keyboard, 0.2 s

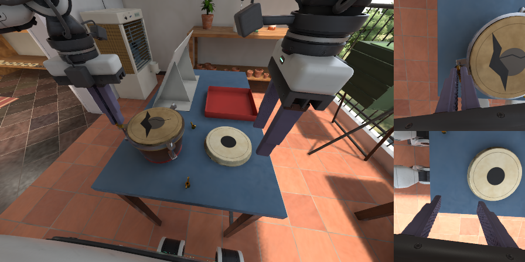R 142 214 193, 0 100 0, 22 0 98, 70. L -236 254 294, 0 100 -1, 100 0 7, 6. Base. Head 8 46. Camera 405, 0 72 69, 100 0 0

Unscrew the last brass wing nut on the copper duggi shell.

L> x6
